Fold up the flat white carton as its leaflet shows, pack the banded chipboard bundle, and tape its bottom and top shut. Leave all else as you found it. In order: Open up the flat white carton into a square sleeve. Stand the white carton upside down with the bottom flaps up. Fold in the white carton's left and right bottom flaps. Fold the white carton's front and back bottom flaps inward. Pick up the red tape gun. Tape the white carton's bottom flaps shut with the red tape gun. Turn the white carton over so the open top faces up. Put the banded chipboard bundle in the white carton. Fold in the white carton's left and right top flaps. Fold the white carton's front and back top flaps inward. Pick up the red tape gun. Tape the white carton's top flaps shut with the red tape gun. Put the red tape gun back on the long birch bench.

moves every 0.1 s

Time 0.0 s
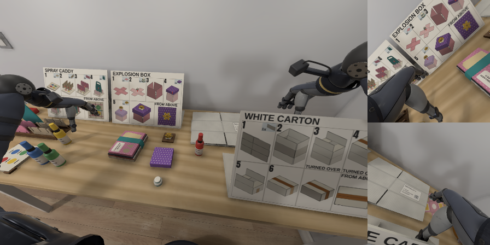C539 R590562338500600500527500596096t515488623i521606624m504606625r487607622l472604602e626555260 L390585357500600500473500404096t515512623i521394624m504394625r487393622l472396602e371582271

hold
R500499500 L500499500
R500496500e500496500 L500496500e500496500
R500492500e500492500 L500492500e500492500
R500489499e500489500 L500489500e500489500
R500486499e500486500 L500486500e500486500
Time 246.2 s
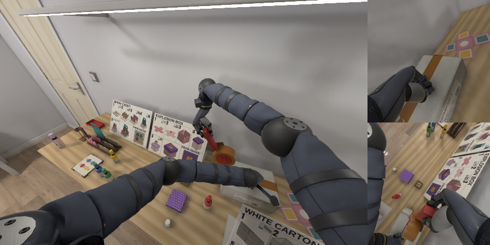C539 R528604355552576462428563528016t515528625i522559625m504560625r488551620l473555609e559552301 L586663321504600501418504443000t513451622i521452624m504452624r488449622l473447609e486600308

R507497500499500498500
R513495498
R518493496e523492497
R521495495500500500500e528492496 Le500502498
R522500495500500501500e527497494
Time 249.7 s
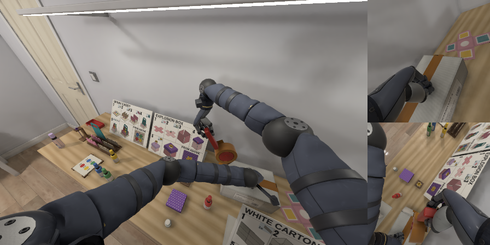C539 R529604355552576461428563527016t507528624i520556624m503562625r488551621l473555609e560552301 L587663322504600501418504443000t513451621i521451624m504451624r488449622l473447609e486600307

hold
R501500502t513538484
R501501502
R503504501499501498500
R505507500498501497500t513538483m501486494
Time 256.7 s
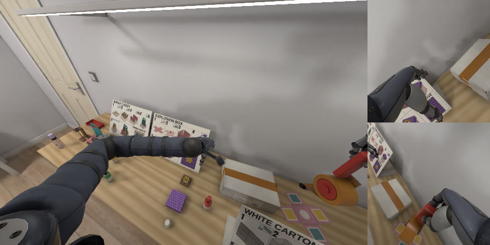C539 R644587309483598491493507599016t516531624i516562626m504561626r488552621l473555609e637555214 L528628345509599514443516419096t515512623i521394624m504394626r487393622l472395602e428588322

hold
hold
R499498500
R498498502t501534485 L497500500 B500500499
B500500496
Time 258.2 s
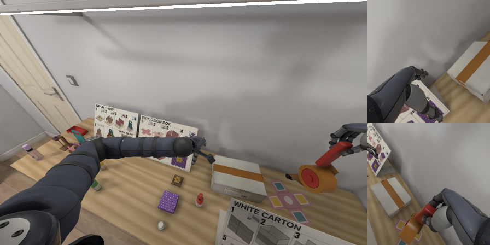C539 R636587321484598490485508599016t516531624i516562626m504561626r488552621l473555609e637556226 L518628348508599514450516415096t515512623i521394624m504394626r487393622l472395602e420588320

R484498519500496500500e498496519 L481500502500496500500e492497496 B500500477
R483498520500496500500 L480500502500496500500e485496496 B500500477
R482498520500496500500 L479500502500496500500e484497495 B500500477
R482498520500496500500 L479499502500496500500e484496494 B500500478
R482498519500496500500 L480500501500496500500 B500500479
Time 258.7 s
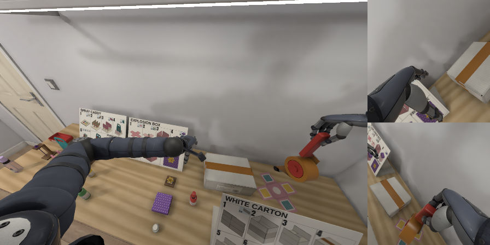C539 R627586332484598489477507597016t516531624i516562626m504561626r488552621l473555609e635555237 L507628349507599515456516411096t515512623i521394624m504394626r487393622l472395602e411586317

R482498518500496500500t500534485i503475490m501488495 L480500501500496500500 B500500480
R483499517500496500500 L481500500500496500500 B500500482
R483499516500496499500 L482500500500496500500 B500500484
R484498515500496499500t505535485i496478490m500486494 L483500500500496500500 B500500486
R485498513500497500500t510535485m500484493 L485500500500497500500 B500500488
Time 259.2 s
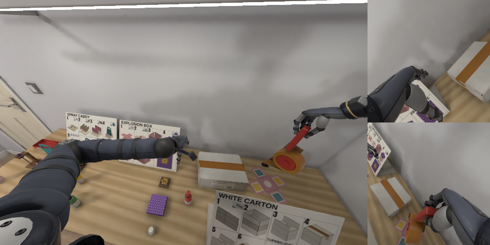C539 R618587341486598488469508595015t507530624i528556625m505564627r488552621l473555609e632555248 L497628349506599516463517408096t515512623i521394624m504394626r487393622l472395602e404585313

R487498511500498500500t513535484m500483492 L486500500500497500500 B500500490
R489498509500498500500t516536484i490483491 L489499499500497500500 B500500493
R491498507500498500500 L491499499 B500500496
R493498506500498499500t517537483i492481489 L492500499500499500500
R494498505i496479490m500485493 L493500499500499500500
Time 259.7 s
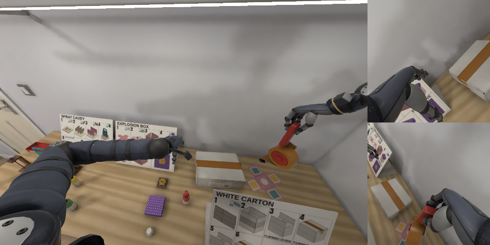C539 R613587346486598487466507594016t512529624i521559625m504561626r488552621l473555609e629555253 L492628349505599516467517407096t515512623i521394624m504394626r487393622l472395602e400584310

R495498503i499479490m500488495 L495500500
R497498502500499500500 L497500499500499500500
R498498500t506537483i493475488 L499499499
Ri489476487
R501499499t506538482i491475487
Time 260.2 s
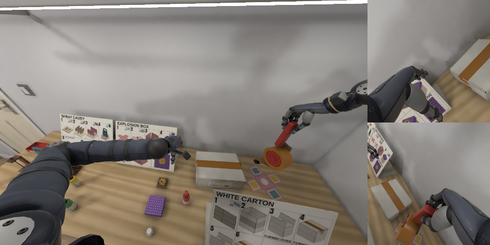C539 R611586347486598487465507593016t518529625i521560625m503558625r488552621l473555609e629555255 L490628349505599516468517407096t515512623i521394624m504394626r487393622l472395602e399584310

Ri499477490m501492496
hold
Ri502479491m501494497
R500498499500501500500t500536483i504480492
R506500496500504500500
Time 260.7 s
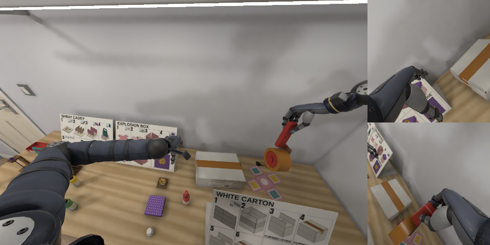C539 R612587347486598487465507593014t524531624i520562625m504557624r488552621l473555609e629555254 L490628349505599516468517407096t515512623i521394624m504394626r487393622l472395602e399584310

R512501493499509500500t497535484i500475489
R518503490499514500500
R522504487499517500500i503477491m501494498
R523505486499518500500t497535484i504478491
R523505486499519500500
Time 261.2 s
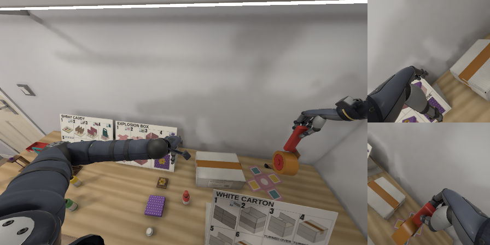C539 R621589342483598491490508599014t521531624i518562625m504558625r488552621l473555609e633556245 L490628349505599516468517407096t515512623i521394624m504394626r487393622l472395602e399584310

R523505486500519500500i501476490
R523504486500518500500
R524504486499518500500t498534485i504477491
R524504486499519500500
R523505487499519500500
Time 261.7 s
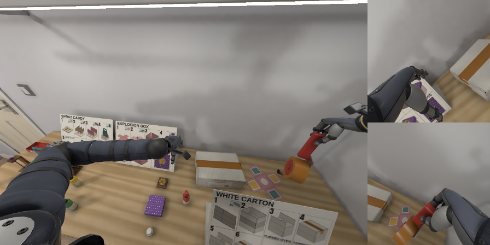C539 R633592336481598496522508597015t519530624i515562625m504558625r488552621l473555609e636557234 L490628349505599516468517407096t515512623i521394624m504394626r487393622l472395602e399584310

R522505488499519500500
R523506489499519500500t498535484
R522507491500518500500e502499490
R520508494502518501500e501499491
R518507497504518501500e501500491
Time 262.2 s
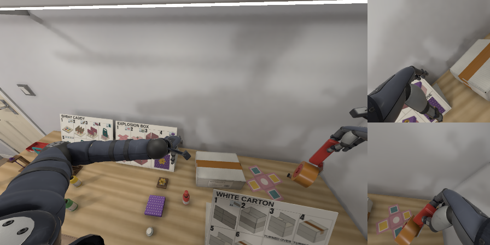C539 R647597330480598505558507581015t516530624i515561625m504560625r488552621l473555609e637557228 L490628349505599516468517407096t515512623i521394624m504394626r487393622l472395602e399584310

R517507498505517502500
R515507499506517502500
R515509501507517502500
R515510502507517503500
R514510502507518503500i504476490m501489496
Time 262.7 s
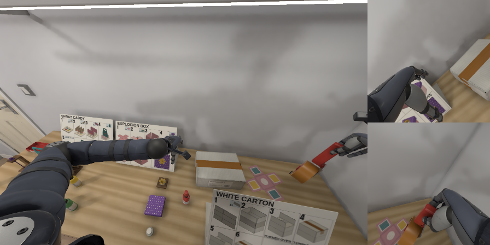C539 R656602331481595523581502559016t514531624i516561625m504561626r488552621l473555609e637558225 L490628349505599516468517407096t515512623i521394624m504394626r487393622l472395602e399584310

R512510501507518502500
R510511501506517502500
R509513501506515502500t507534485m499487494
R508520500504509502500
R508527499t512534485m499485493
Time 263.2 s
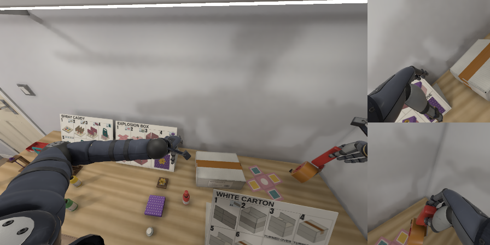C539 R662609333486592537593500536015t508531624i523559625m505563627r488552621l473555609e637561225 L490628349505599516468517407096t515512623i521394624m504394626r487393622l472395602e399584310

R506530496
R504527491t513535484
R506516480
R509506471500500499500
R511502467498500499500
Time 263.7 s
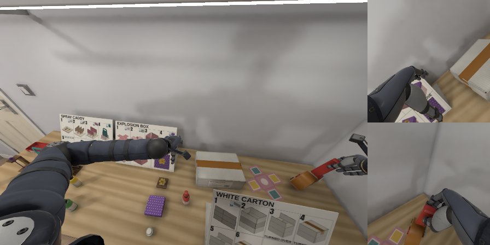C539 R665623327486592538594500535016t512530624i523559625m504562626r488552621l473555609e637563219 L490628349505599516468516407096t515512623i521394624m504394626r487393622l472395602e399584309

R511504468496500499500t511536483i497477489m501488495
R510505470496500499500
R510508470496500499500
R510511470495500499500t510538482i501479490m500490496
R511513470494500499500i502480491m500492497
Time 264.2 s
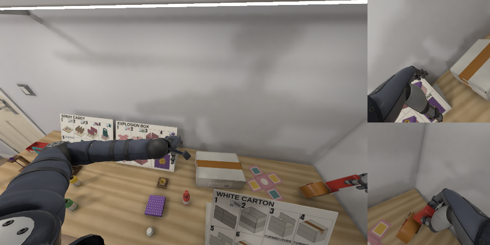C539 R672625310489594532594499535016t517528625i519559625m505558625r488552621l473555609e637560208 L490628349505599516468517407096t515512623i521394624m504394626r487393622l472395602e399584310

R511515471495500499500t505538483i499478490m500493497
R510516472496500500500i493477489m500491496
R509518473496500500500t507538483i496478489m500490495
R509518474496500500500t507538482i501480491m500491496
R507516480496500500500
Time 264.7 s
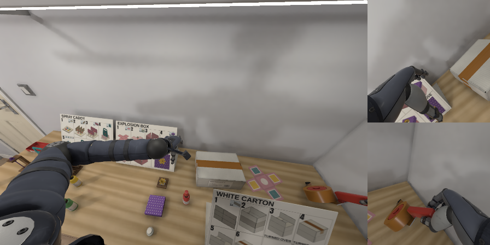C539 R678634293491596525594499535015t519529625i517559624m504558625r488552621l473555609e636558201 L490628349505599516468517407096t515512623i521394624m504394626r487393622l472395602e399584310

R506512487
R503506495498500500500t502537483m501493497
R501503499
Rt500536484i501478491
hold
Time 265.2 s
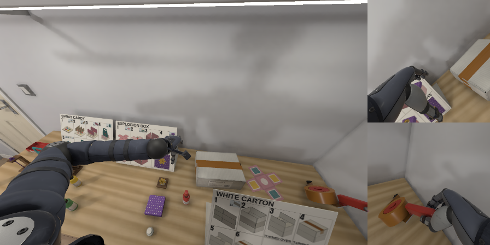C539 R679637289492597523594500535015t521529624i518561625m504558625r488552621l473555609e636558200 L490628349505599516468517407096t515512623i521394624m504394626r487393622l472395602e399584310

R500501499t500533486i501480492m500494498
R502505496t499529489i502482493m500495498l500501500
R503511492498500500500t498525491i503484494m501496498
R504517488t498523492i503485495r500501500
R505520486498500500500t498522493i501486495m501496498
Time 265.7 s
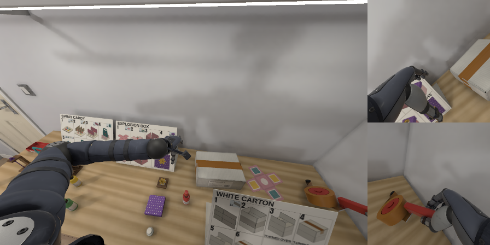C539 R681642286493597521594499535017t518528625i520560625m505560625r488552621l473556609e636558200 L490628349505599516468517407096t515512623i521394624m504394626r487393622l472395602e399584310

R506522485497500500500t499521494i500487496m500496499
R505523485497500500500t500520494r500499500
R504525486497500500500i500488497
R504525488497500500500t502520494i500489496
R504526490496500499500m500496498r500499499
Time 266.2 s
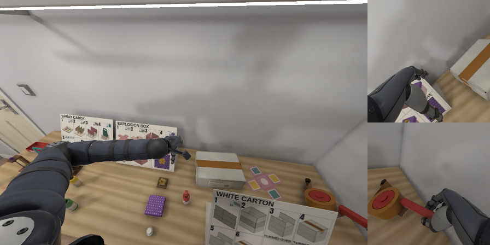C539 R683653279494598518594500535018t516528625i520560625m505561626r487554622l473556609e636560202 L490628349505599516468517407096t515512623i521394624m504394626r487393622l472395602e399584310

R503527491496500499500
R502527492497500500500t502519495r501497498
R502527493497500500500i499489497m500497499r501495498e502510515
R502528494497500499500
R501527496497500499500i500490497m500498500
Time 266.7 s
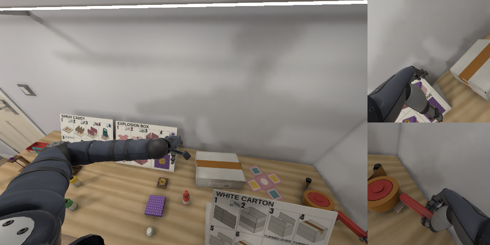C539 R685670274496599513594500535018t517527625i520560625m505559626r487555622l473556609e636566209 L490628349505599516468517407096t515512623i521394624m504394626r487393622l472395602e399584310

R500528495496501500500
R501526497497501500500
R501521497498500499500
R500515498t499519494i499488496r501498499
R500507499
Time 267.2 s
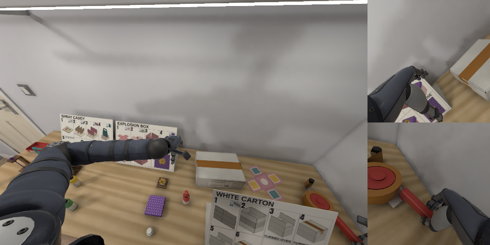C539 R686682272497600509594500535017t518528625i521562625m505559626r487554622l473556609e635574215 L490628349505599516468517407096t515512623i521394624m504394626r487393622l472395602e399584310

R499501500499500500500
hold
hold
hold
hold
R501500500
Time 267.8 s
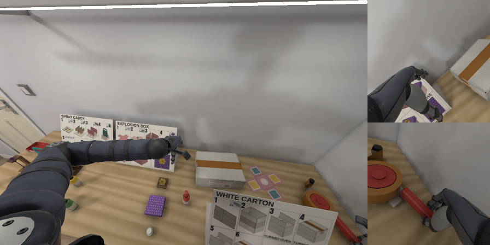C539 R686683272497600508594500535017t518529625i520562625m505559626r488554622l473556609e635574215 L490628349505599516468517407096t515512623i521394624m504394626r487393622l472395602e399584310

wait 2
Rt498516495i500488496m500498499r500497498
Rt499508498i500494498m500499499r500498499
Rt501500500i500501500m500501500r500501500
Rt500499500i500502500m500502500r500502500l500502500
Rt500498500i500503500m500503500r500503500l500503500
Rt500497500i500503500m500504500r500504500l500505500
